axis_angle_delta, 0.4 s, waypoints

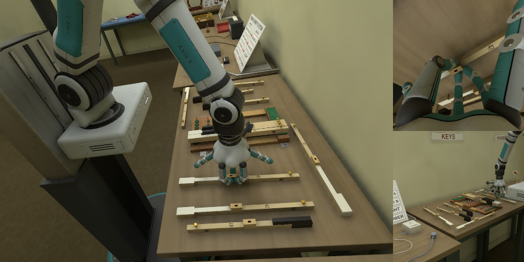R 445 -132 33, -1 1 -100, -6 -100 -1, 17, tips 0 -15 147, 113 -37 129, 10 14 147, -10 14 146, -113 -37 129. Base. Camera 426 -535 537, -12 78 -61, 98 1 -17

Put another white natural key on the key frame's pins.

position: 0.0 0.0 -0.2; rotation: -0.36 -0.93 0.03 0.1; gripper: 0.0; thumb: 0.0 1.4 -0.7; index: -0.1 0.1 0.1; middle: -0.7 -1.0 -0.6; ring: 0.7 -1.0 -0.5; little: 0.2 0.0 0.2
base: 0.0 0.0 0.0
